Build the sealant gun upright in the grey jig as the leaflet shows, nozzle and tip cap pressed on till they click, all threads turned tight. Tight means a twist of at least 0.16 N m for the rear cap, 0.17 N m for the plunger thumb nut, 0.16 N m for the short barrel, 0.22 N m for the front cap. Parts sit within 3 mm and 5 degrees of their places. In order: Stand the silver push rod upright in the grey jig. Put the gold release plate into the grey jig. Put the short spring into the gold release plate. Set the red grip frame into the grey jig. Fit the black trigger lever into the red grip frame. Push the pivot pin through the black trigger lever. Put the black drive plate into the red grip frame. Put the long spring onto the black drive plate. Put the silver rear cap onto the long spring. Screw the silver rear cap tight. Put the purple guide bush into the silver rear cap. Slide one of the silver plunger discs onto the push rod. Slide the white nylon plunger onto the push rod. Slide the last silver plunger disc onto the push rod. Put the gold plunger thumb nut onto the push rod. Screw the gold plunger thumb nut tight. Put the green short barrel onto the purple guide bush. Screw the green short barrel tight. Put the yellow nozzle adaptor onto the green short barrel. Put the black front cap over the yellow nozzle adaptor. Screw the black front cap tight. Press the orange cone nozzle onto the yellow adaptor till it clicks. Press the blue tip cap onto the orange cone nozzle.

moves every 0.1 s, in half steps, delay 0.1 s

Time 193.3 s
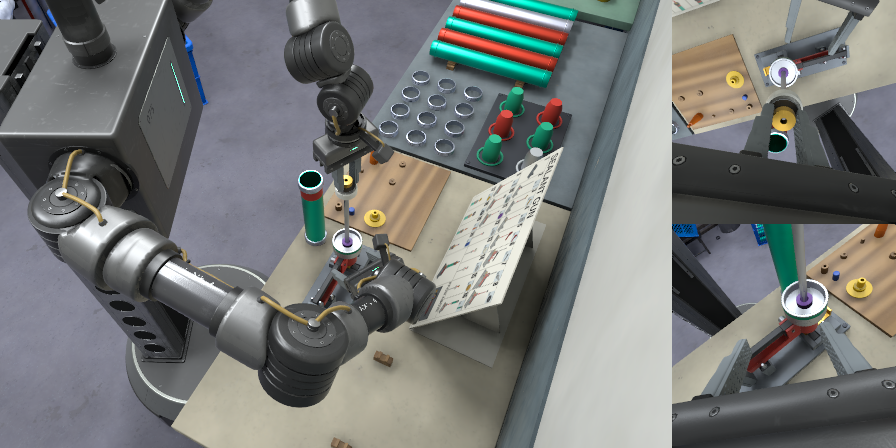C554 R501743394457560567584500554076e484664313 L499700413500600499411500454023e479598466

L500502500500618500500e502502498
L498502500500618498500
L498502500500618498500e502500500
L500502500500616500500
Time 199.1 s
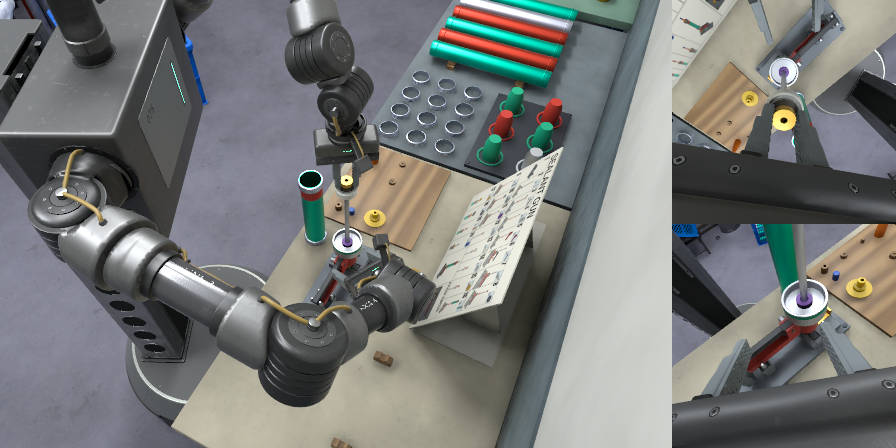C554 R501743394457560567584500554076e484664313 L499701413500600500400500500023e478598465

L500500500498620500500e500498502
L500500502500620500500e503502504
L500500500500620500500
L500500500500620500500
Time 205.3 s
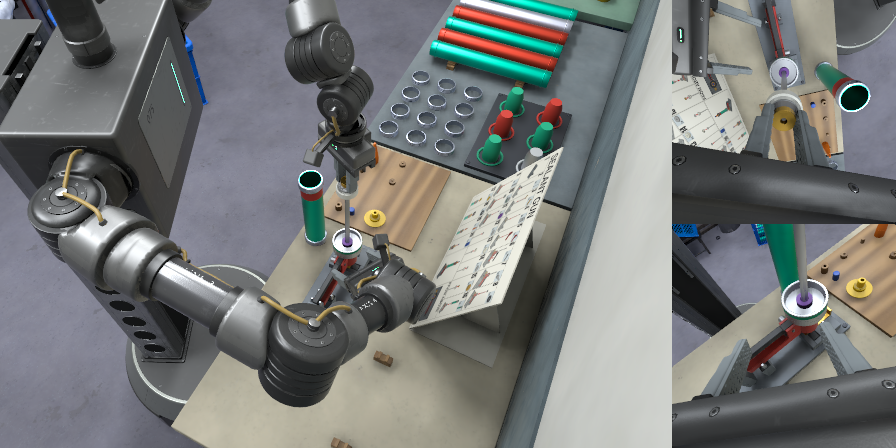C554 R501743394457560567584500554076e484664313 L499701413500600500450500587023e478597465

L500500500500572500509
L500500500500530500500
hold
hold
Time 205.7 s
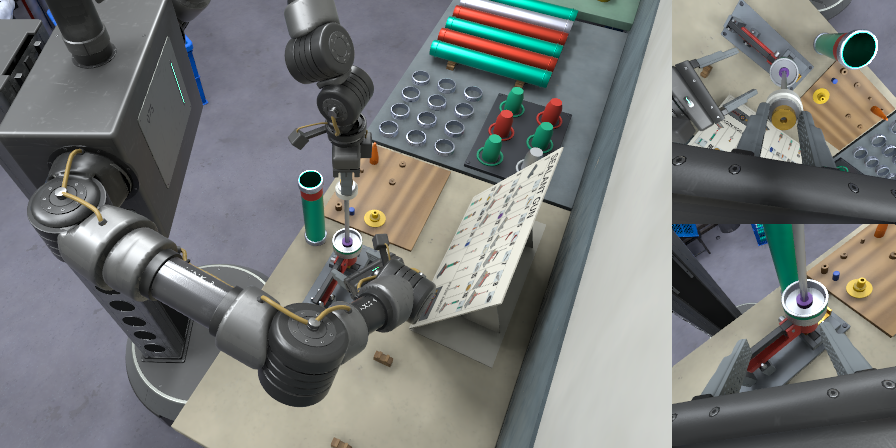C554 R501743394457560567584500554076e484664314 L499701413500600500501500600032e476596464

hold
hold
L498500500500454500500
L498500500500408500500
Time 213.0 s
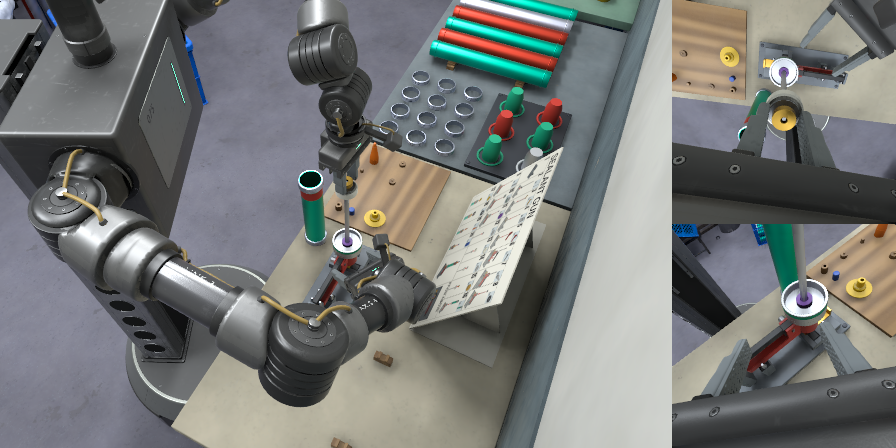C554 R501743394457560567584500554076e484664313 L499701413500600500456500410032e489610471

L498500500500382500500e511516502
L498500500500380500500e502502498
L498500500502380500500
L500500500500380500500e497496496
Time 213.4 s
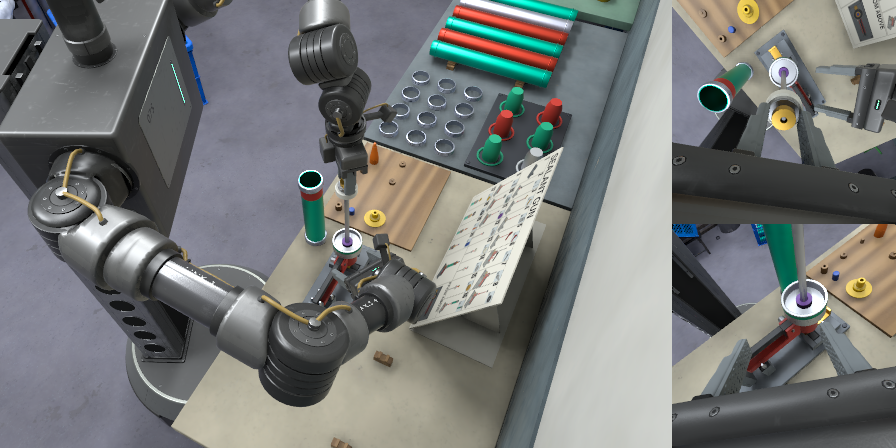C554 R501743394457560567584500554076e484664314 L499701413500600500537500407032e490613472

L500500500500382500500
L500500500500382500500e498496498
L498500502500388500478e498498498
L500500500500426500500
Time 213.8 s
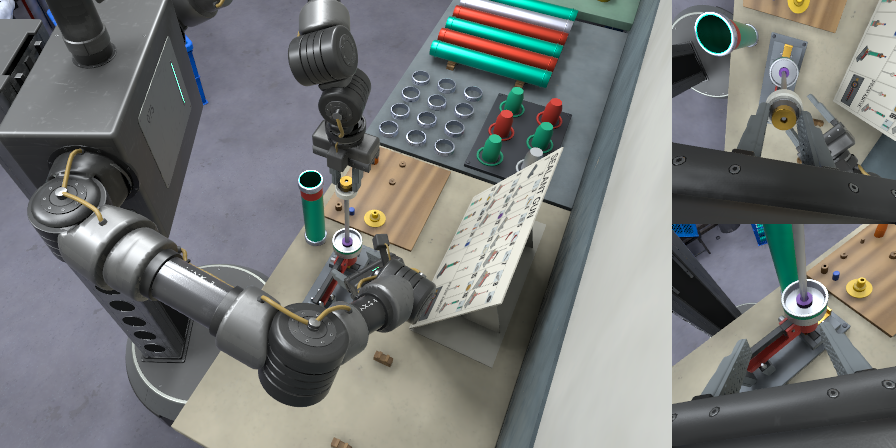C554 R501743394457560567584500554076e484664314 L499701413500600500593500464032e491614472

L500500500500468500500
L500500500
hold
hold
L500500500500508500500
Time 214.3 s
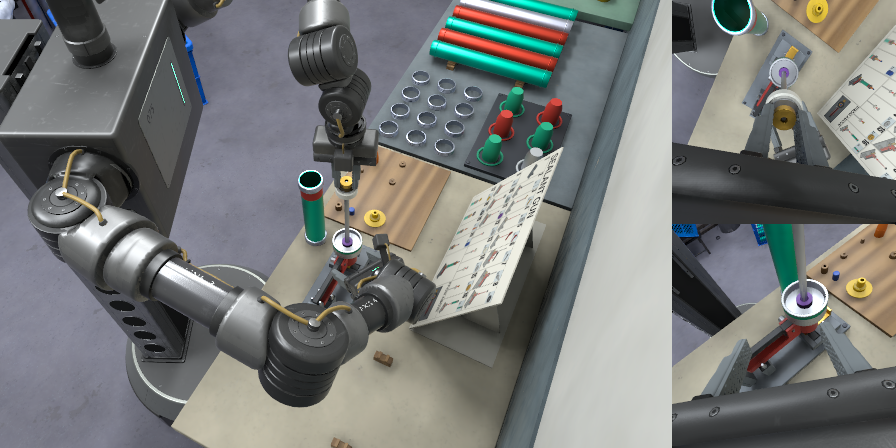C554 R501743394457560567584500554076e484664313 L499701413500600500599500487023e490613472

L500500500500546500500
L500500500500590500500e487478496
L500500500500614500500
L500500500500620500500
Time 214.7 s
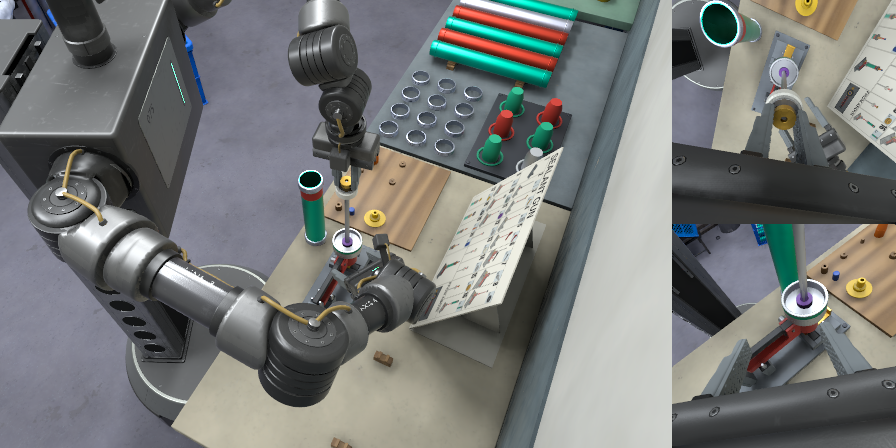C554 R501743394457560567584500554076e484664313 L499701413500600500591500458022e489612471

L500500500500620500500
L500500502500620500500e482474493
L500500502500620500500
L500500500500620500500
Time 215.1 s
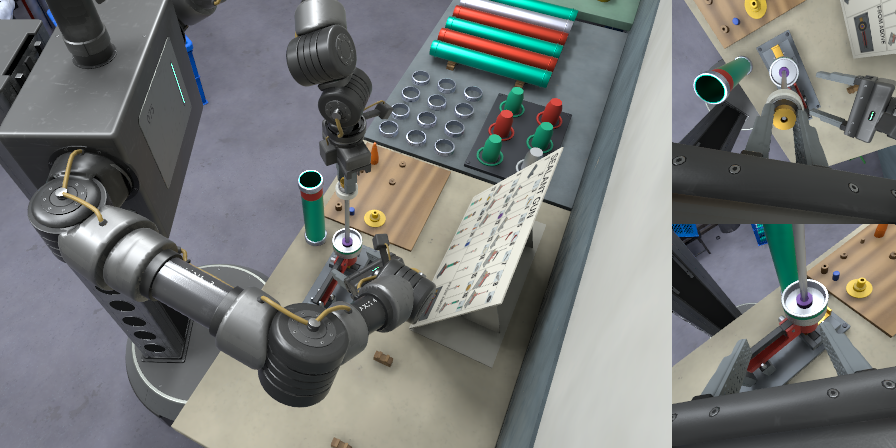C554 R501743394457560567584500554076e484664313 L499701413500600500530500405022e486607470

L500500500500618500500
L500500500500620500500e480474490
L500500500500620498500
L500500500500620498500
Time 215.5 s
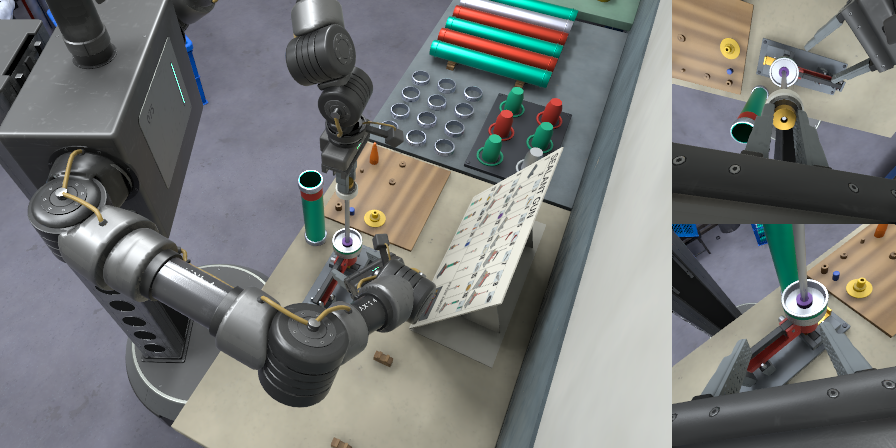C554 R501743394457560567584500554076e484664313 L499701413500600500449500414022e483602468

L500500500500618500500
L500500500500620500500
L500500500500618500500e488488492
L500500500500618500500e493494497
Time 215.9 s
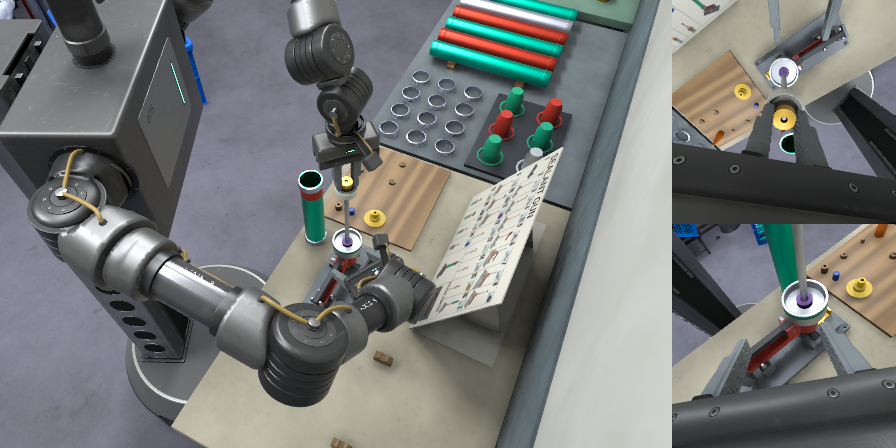C554 R501743394457560567584500554076e484664313 L499701413500600500402500480022e479598466

L500500500500620500500e500500500
L500500500500622500500
L500500500500620500500e500500500
L500500500500620500500
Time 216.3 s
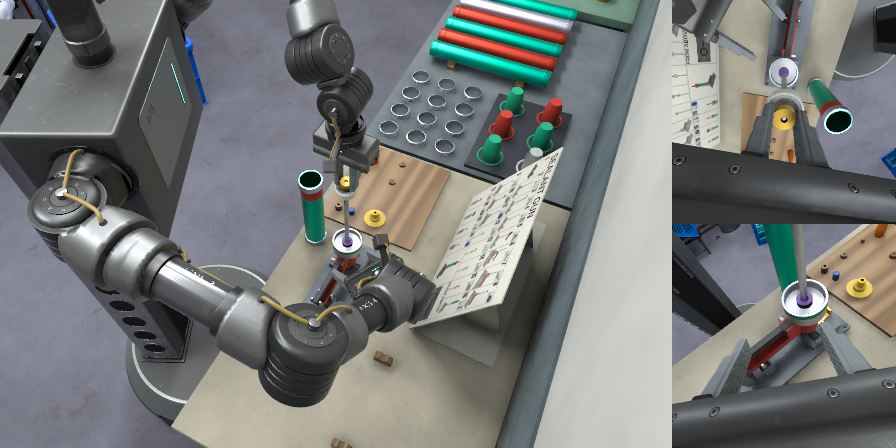C554 R501743394457560567584500554076e484664313 L499701413500600500419500559022e478597465

L500500500500620500500e502502502
L500500500500612500510
L500500500500572500509
L500500500500530500500
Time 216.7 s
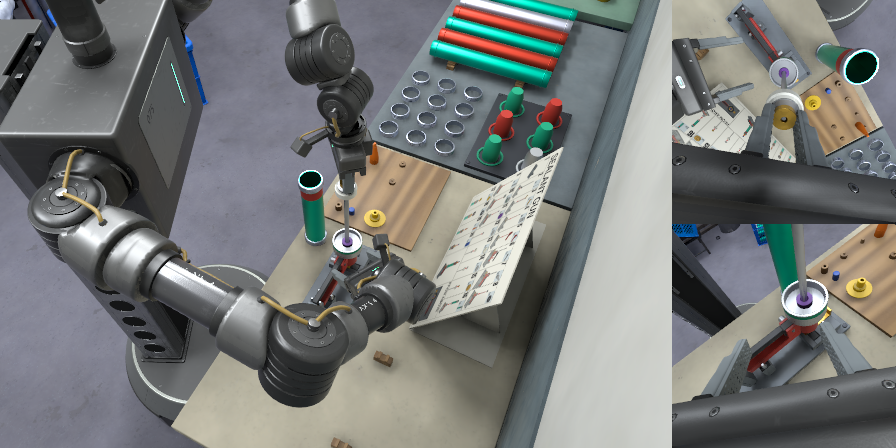C554 R501743394457560567584500554076e484664313 L499701413500600500488500599023e478597465

L498500500
hold
hold
L500500500500500500500
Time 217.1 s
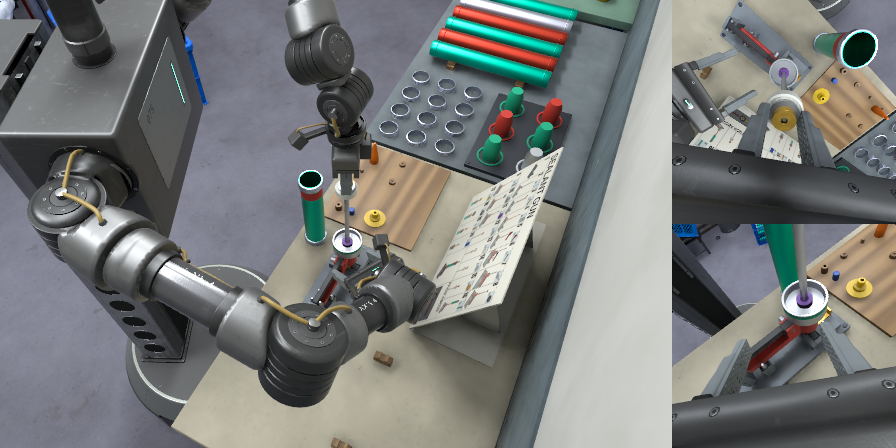C554 R501743394457560567584500554076e484664313 L499701413500600500502500600031e477597464

hold
hold
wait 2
L500498502500454500500
L500498502500408500500
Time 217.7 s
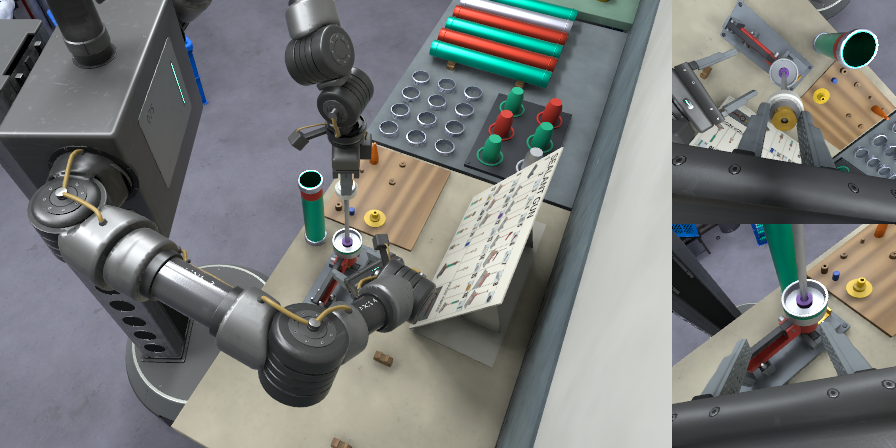C554 R501743394457560567584500554076e484664313 L499701413500600500502500600031e477597464

L500498500500384500500
L500500500500382500500
L500500500500380500500
L500500500500380500500
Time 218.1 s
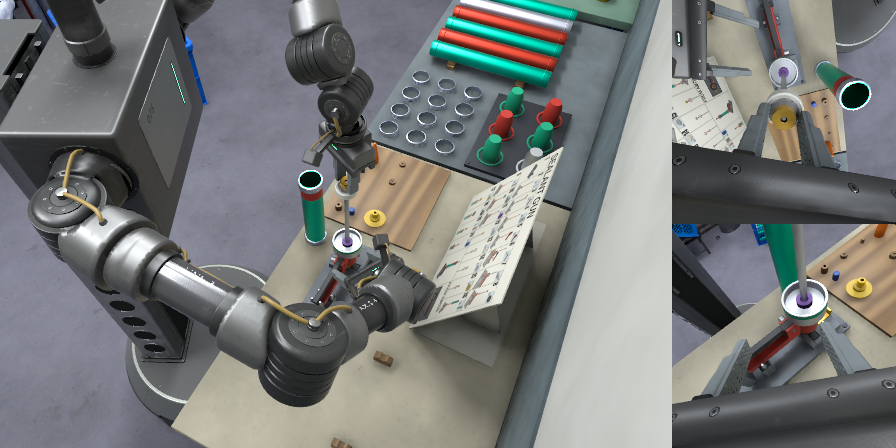C554 R501743394457560567584500554076e484664313 L499701413500600500435500576031e481600467

L500500500500380500500
L500500500500382500500e516518509
L500500500500382500500
L500500500500382500500
